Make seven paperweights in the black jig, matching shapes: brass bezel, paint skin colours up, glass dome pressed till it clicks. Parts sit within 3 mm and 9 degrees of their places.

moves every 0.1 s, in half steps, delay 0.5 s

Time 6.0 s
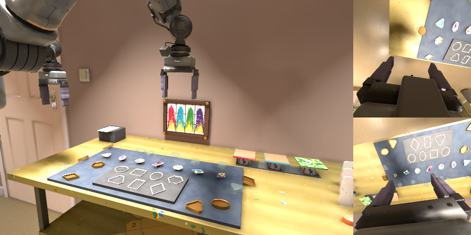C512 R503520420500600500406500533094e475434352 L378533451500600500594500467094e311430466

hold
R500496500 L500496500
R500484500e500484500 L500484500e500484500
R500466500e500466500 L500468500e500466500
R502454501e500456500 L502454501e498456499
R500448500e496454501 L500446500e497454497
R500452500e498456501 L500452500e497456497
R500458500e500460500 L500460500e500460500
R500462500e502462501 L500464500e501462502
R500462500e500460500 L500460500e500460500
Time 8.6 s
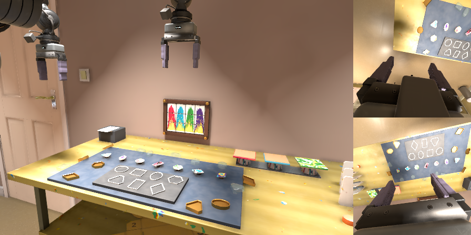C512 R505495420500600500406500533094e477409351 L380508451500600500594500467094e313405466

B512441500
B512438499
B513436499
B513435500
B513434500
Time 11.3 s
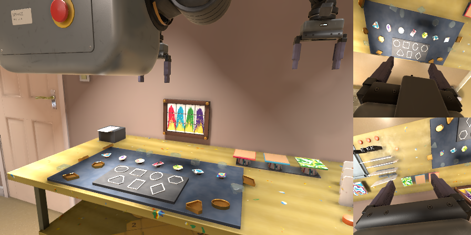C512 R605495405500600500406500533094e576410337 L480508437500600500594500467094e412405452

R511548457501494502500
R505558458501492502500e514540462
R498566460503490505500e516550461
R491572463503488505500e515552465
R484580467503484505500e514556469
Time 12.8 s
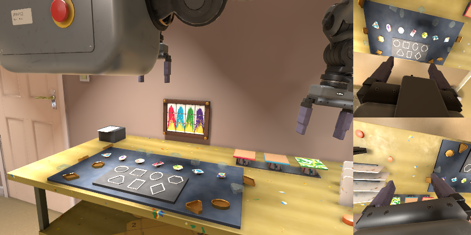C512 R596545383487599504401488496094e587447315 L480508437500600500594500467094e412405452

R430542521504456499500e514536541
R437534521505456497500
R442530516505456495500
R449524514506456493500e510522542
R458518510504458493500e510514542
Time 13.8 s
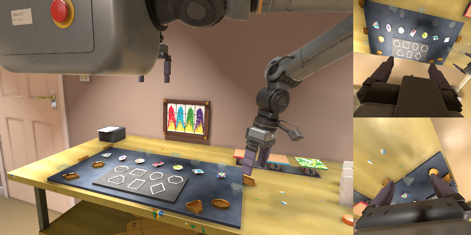C512 R559572394487599501435492424094e595469335 L480508437500600500594500467094e413405452

R497502497500478492500e502494525
R497502495500482494500
R501500498501488496500
R500500500501492498500e502492509
R500500500499494498500
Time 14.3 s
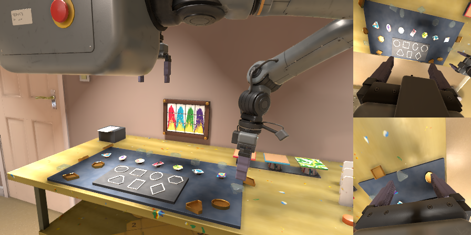C512 R553575395495600500462498408094e596468345 L480508437500600500594500467094e413405452

hold
hold
hold
hold
R489500493502500501460 L498508501500488500460
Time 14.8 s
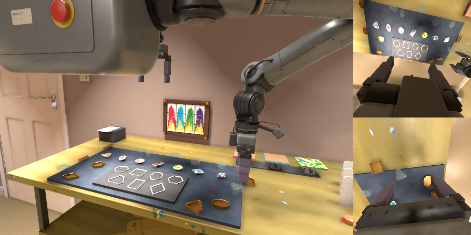C512 R553575394500600500475500403094e596466349 L480508437500600500594500467094e412405452

R473502483502500501460e498514493 L495518503500476500460
R452512471500500500460e497530505 L490532506500470500460
R435528463e497542520 L483546508500466500500
R435550463500500500463e495546534 L477554509500462500500
R450566470e494546540 L472558505500462500465
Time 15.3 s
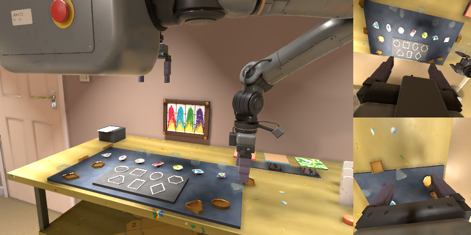C512 R553575394500600500475500403094e596466349 L480508437500600500595500468094e412406452

R472560482 L470556505500462500500
R489542495 L468556502500462500500
R499522498 L467554500500464500500
L463554499500464500500
L461552498500462500500
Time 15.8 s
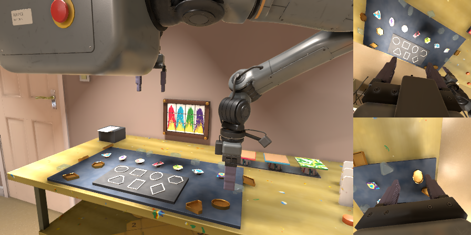C512 R539583386500600500475500403052e595477355 L475519438499600500600501500065e413413459

L460550496501462498500
L458548495500464500500
L458548495500464500500
L458548493500462500500e488532515
L454546492500462500500
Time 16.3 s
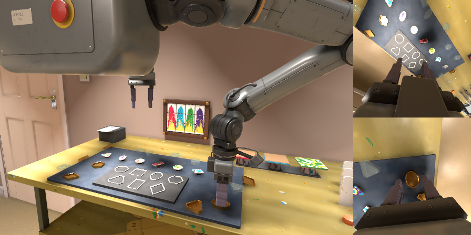C512 R536591384500600500475500403051e594480358 L466535439499600500594501535052e410424466

L453546492502462501500
L455544490500462500500
L455544490500464500500e468558521
L453544490500464500500e458570520
R500500500 L452544487500462500500e448578518
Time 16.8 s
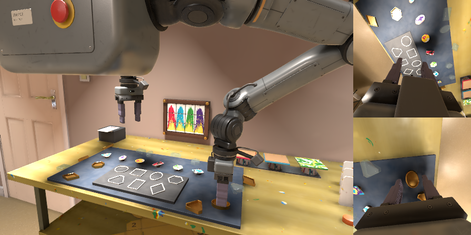C512 R536591384500600500475500403051e595480357 L454549437500600500575500566052e406434471

L452542487500462500500e439586511
L452540487500464500500e431586505
L452540487500464500500e429580496
L452540487502462501500e440564493
L450540485500462500500e437560482
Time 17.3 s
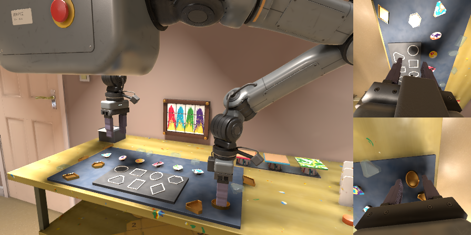C512 R536591384500600500475500403051e594480358 L441561434500600500547500588052e396451476

L450538485500464500500e430558476
L450540485500462500500e426558468
L451540483500462500500e423554462
L451538481500464500500e426542460
L451536481500464500500e421536453
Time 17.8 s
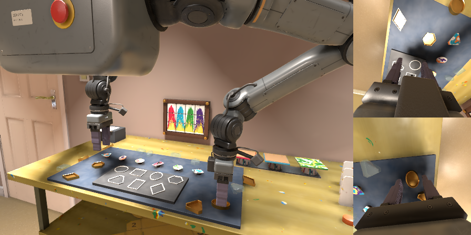C512 R536591384500600500475500403051e594480357 L428572431500600500512500599052e377471475

L451536481500462500500e425532446
L456534480500462500500
L465528485500464500500
L476520490502468501500
L484512492500474500500
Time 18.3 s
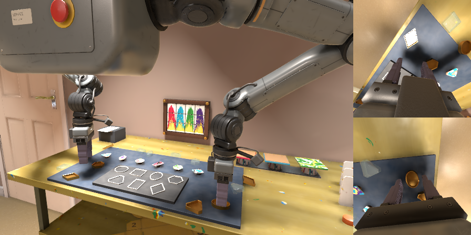C512 R536591384500600500475500403051e594480357 L414583426500600500477500597052e355484464

L493506494500484500500
hold
hold
hold
hold
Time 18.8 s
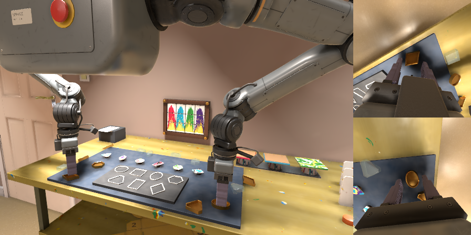C512 R536591384500600500475500403051e594480358 L404591422500600500446500584052e343487455

hold
L500512500
L500524500500502500500
L501522498
L500516500
hold
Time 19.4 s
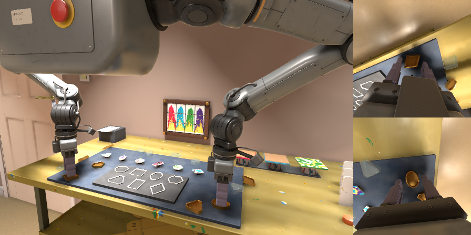C512 R536591384500600500475500403051e594480358 L404591421500600500442500581052e343488455

hold
L500500500
L500500500500500500480
hold
hold
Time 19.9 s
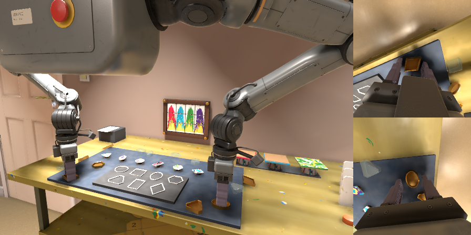C512 R536591384500600500475500403051e594480358 L404596421499600500443500582052e344490454

hold
hold
hold
hold
L500500500500500500493
hold
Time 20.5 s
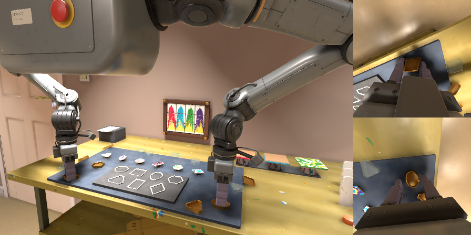C512 R536591384500600500475500403051e594480358 L404596421500600500443500582037e344490454

L500500500500500500504
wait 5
L500490500
L502476499500498500500
L513466497500490500500
L531462492500480500500
L557466486500472500500e586520551
L577472483500468500500e625528561
L586478479500466500500e643532554
L588484477500464500500e656520544
